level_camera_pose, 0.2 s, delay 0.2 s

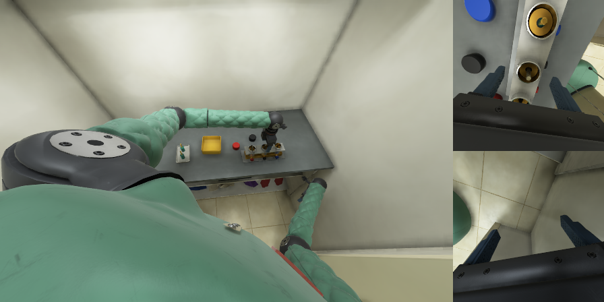R 568 1101 351, 0 100 0, 78 0 62, 110. L 245 763 564, 0 100 0, 12 0 -99, 82. Base. Head 34 55. Camera 1678, 0 83 56, 100 0 0
R642775338500600500578500562110 L561691391500600500512500401082 B500500500 E500500

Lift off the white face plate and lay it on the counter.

L561700391500600500512500401082
